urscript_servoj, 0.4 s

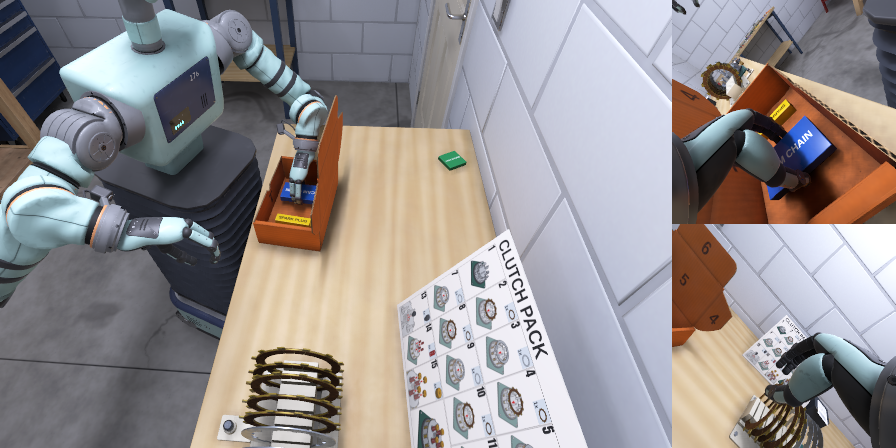R joints 6 72 38 125 114 -84 28, 421 -360 268, 33 17 -93, 83 42 37, 26, tips 13 20 104, 18 59 105, 4 59 105. L joints 39 28 -35 124 87 -104 25, 369 19 31, 0 0 -100, -24 97 0, 51, tips 13 -5 105, 17 -68 105, 4 -69 106. Torso joints 229. Base. Camera 751 -576 745, -27 58 -77, 91 41 -1
servoj([0.1075, 1.2582, 0.6612, 2.1770, 1.9941, -1.4625, 0.4904]) # right
rq_move(173) # right
set_thumb([0.013, 0.020, 0.104]) # right
set_index([0.018, 0.059, 0.105]) # right
set_middle([0.004, 0.059, 0.105]) # right
servoj([0.6725, 0.4801, -0.6112, 2.1598, 1.5151, -1.8181, 0.4437]) # left
rq_move(95) # left
set_thumb([0.013, -0.005, 0.105]) # left
set_index([0.017, -0.068, 0.105]) # left
set_middle([0.004, -0.069, 0.106]) # left
set_torso([0.229])
set_base([0.000, 0.000, 0.0000])

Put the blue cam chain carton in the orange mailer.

servoj([0.1071, 1.2622, 0.6649, 2.1830, 1.9945, -1.4626, 0.4980]) # right
rq_move(174) # right
set_thumb([0.012, 0.020, 0.105]) # right
set_middle([0.003, 0.059, 0.105]) # right
servoj([0.6371, 0.4753, -0.6137, 2.1497, 1.4820, -1.7912, 0.3916]) # left
rq_move(143) # left
set_thumb([0.013, -0.016, 0.105]) # left
set_index([0.018, -0.062, 0.104]) # left
set_middle([0.004, -0.065, 0.105]) # left
set_base([0.000, 0.000, -0.0003])
